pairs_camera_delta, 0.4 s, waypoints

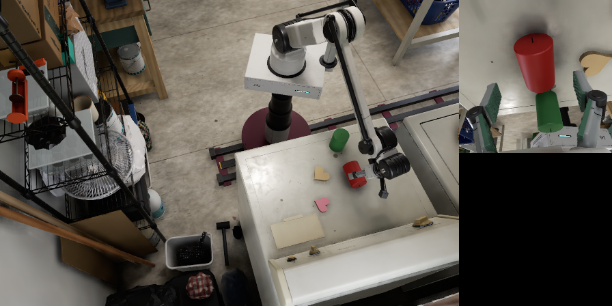R 544 81 1464, -5 15 99, -97 23 -8, 97. Base. Camera 2375, -4 -47 -88

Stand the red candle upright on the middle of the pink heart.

position x=+1 y=+31 z=+63 rotation rx=-0.1 ry=+0.0 rz=+0.0 | base forward=+0 left=+0 turn_left=+0.0
